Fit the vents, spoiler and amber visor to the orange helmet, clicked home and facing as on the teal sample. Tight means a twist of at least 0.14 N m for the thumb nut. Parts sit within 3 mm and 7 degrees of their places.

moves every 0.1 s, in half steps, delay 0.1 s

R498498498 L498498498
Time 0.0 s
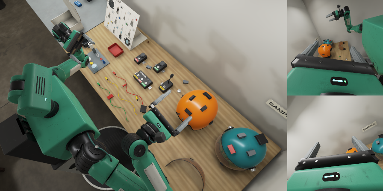C563 R511659317574506567559543431110e496726225 L406674398571506430435543437110e350759457

R498500500
R499504506498498500500
R501510516498496500500 L496500501
R503518528496494501500
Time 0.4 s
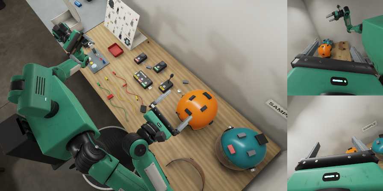C563 R511660318573507568559543432110e496726225 L406674398571507430435543437110e350759457

R503528540493490503500e510516521
R505536550491488504500e511518528
R504544562491486504500
R499554573489482504500
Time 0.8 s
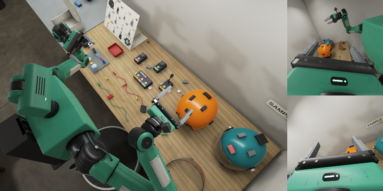C563 R513667327568513572563540434110e498728229 L406674398571507430435543437110e350759457

R495564584487480505500
R487572594486476503500
R478580602484474501500e511530549
R467590608484472501500e510528551
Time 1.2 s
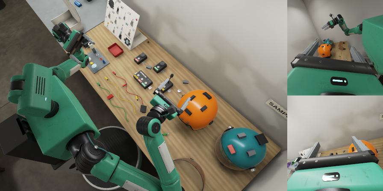C563 R512681346555522580572536441110e501734238 L406674398571507430435543437110e350759457

R452596613484468501500e509530559
R438604613482466499500e508532564
R424608614481464497500e508526566
R407612611483460497500e505528568
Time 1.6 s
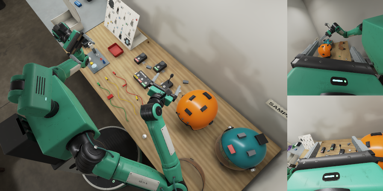C563 R502703370536533587584529454110e503740250 L406674398571507430435543437110e350759457

R393616603483460495500e503528569
R381618593482458493500e499526571
R369618583484456491500e497524570
R360618569486456490500e496520568
